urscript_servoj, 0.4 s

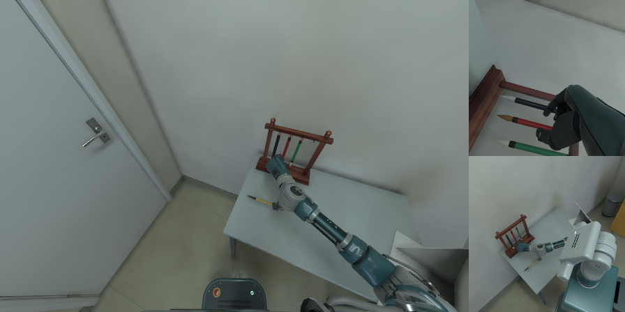R joints 10 43 -38 109 -34 -38 8, 583 -212 182, 77 -53 -36, 61 78 15, 12, tips 15 27 125, 15 66 125, 6 43 74, -10 40 66, -21 39 60. Torso joints 826. Base. Camera 130 -4 745, 66 1 -75, 1 -100 0
servoj([0.1686, 0.7523, -0.6557, 1.9017, -0.5963, -0.6661, 0.1393])
rq_move(223)
set_thumb([0.015, 0.027, 0.125])
set_index([0.015, 0.066, 0.125])
set_middle([0.006, 0.043, 0.074])
set_ring([-0.010, 0.040, 0.066])
set_little([-0.021, 0.039, 0.060])
set_torso([0.826])
set_base([0.000, 0.000, 0.0000])

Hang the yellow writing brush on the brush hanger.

servoj([0.1133, 0.6265, -0.6013, 1.9316, -0.5304, -0.8542, 0.2164])
set_ring([-0.010, 0.040, 0.065])
set_little([-0.021, 0.040, 0.060])
set_base([0.000, 0.000, -0.0004])
